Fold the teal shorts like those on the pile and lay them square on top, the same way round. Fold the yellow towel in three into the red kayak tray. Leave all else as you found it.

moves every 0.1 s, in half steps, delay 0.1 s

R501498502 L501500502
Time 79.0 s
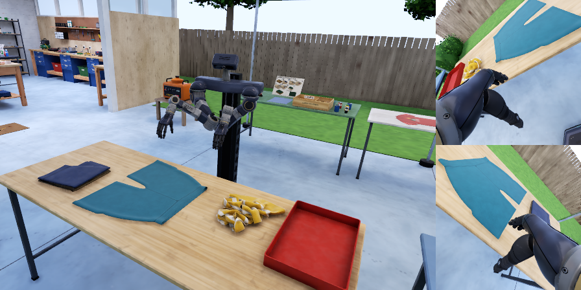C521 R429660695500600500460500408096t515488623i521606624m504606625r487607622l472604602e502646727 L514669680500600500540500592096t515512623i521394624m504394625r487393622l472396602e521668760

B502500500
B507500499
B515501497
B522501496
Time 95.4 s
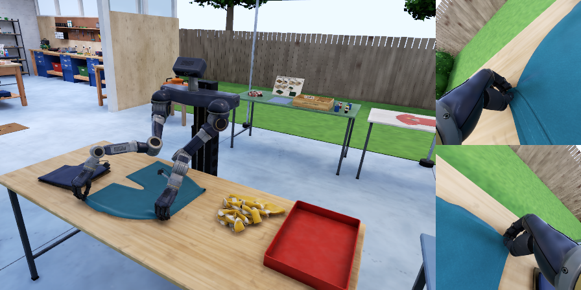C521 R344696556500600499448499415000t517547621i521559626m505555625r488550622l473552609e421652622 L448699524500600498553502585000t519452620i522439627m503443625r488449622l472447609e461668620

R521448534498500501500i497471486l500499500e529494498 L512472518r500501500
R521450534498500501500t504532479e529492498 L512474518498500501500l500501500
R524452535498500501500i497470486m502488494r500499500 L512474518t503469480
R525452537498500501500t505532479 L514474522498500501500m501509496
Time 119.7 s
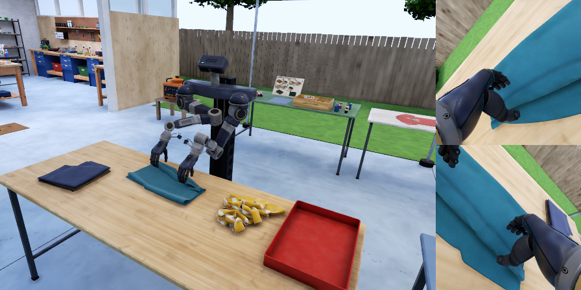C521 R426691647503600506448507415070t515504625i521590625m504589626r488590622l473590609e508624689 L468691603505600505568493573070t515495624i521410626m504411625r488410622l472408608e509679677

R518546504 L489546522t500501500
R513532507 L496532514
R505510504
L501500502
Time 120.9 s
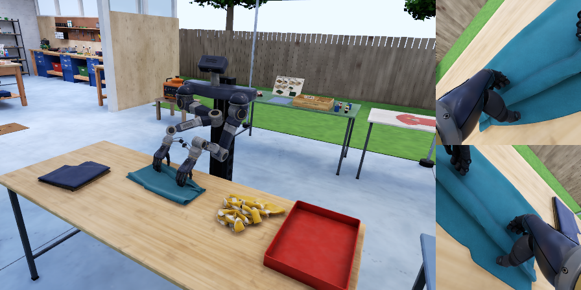C521 R429698647505600507448509415072t515503625i521591625m504591626r488591622l473590609e509627690 L466698606506600507569491572073t515497624i521409626m504410625r488409622l472408608e518683676

R503500505 L503500505
R506502511 L506502511
R509502516 L509502516
R510500518 L510500518
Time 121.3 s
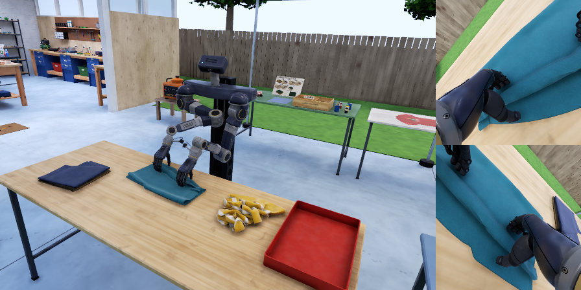C521 R430699648505600507448509415073t515503625i521591625m504591626r488591622l473590609e510627691 L467699608506600507569491572073t515497624i521409626m504409625r488409622l472408608e522685675

R510500518 L510498518
R510500518 L511500517
R510500518 L510500515
R510500518 L510500518
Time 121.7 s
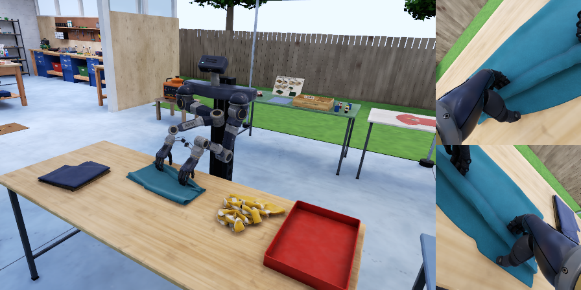C521 R432699652505600507448508415073t515503625i521591625m504591626r488591622l473590609e512628694 L469699611506600506569492572073t515497624i521409626m504409625r488409622l472408608e525686677

R510498518 L510498518
R510498518 L510498518
R510500518 L511500517
R510500518 L511500517
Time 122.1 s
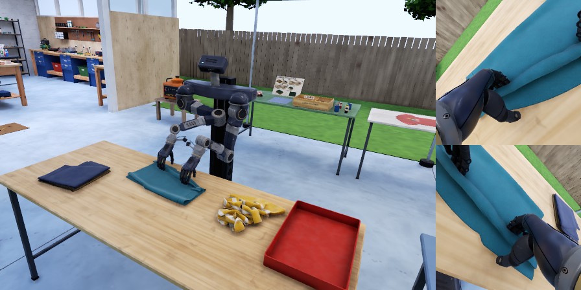C521 R434699655505600507448508415073t515503625i521591625m504591626r488591622l473590609e514628697 L471699614506600506569491572073t515497624i521409626m504409625r488409622l472407608e528687679

R510500518 L510498515
R511500519 L510498515e517502502
R510500518 L510498518e519502501
R510498518 L511500517
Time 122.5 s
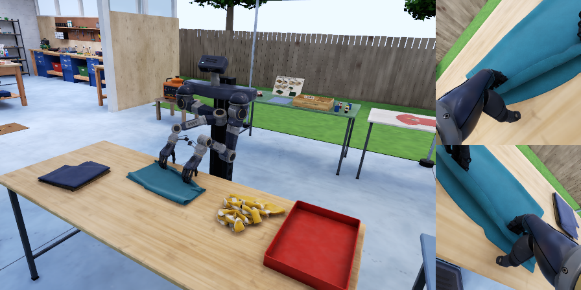C521 R437699659505600507448508415073t515503625i521591625m504591626r488591622l473590609e516628700 L474699617506600506569492572073t515497624i521409626m504409625r488409622l472407608e531687680

R511498519 L511500517
R512500518 L511498517
R508500514 L509500513
L505500509
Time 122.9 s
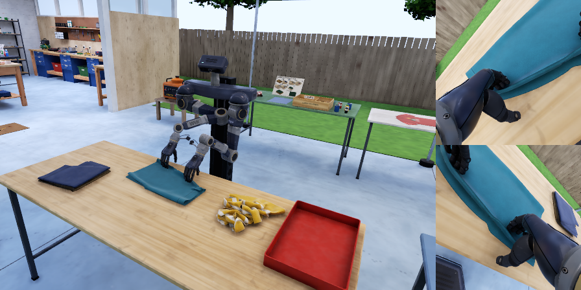C521 R439699662505600507448508415073t515503625i521591625m504591626r488591622l473590609e519628704 L476699621506600506569491572073t515497624i521409626m504409625r488409622l472407608e535688682

R500500504
hold
hold
hold
R502498508 L506498506
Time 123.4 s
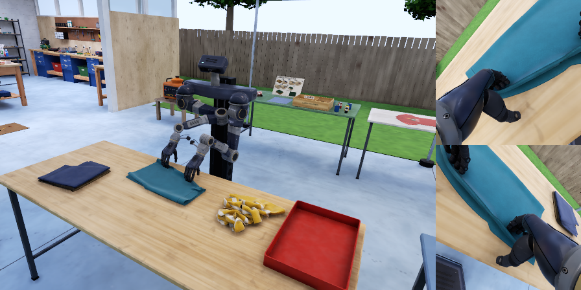C521 R439699663505600507448509415073t515503625i521591625m504591626r488591622l473590609e519628705 L477699621506600507569491572073t515497624i521409626m504409625r488409622l472407608e536688683

R506498515e506492506 L513498511
R508498518 L517496514
R508496518 L517496514
R508496518 L516498512
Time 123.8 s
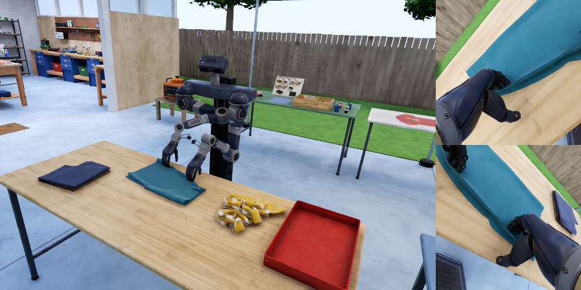C521 R440698666505600507448508415073t515503625i521591625m504591626r488591622l473590609e520627706 L479698623506600506569491572073t515497624i521409626m504409625r488409622l472407608e538689684

R507496517 L513496511
R507496517 L513496511
R507496517 L514494513
R508494518 L514492513
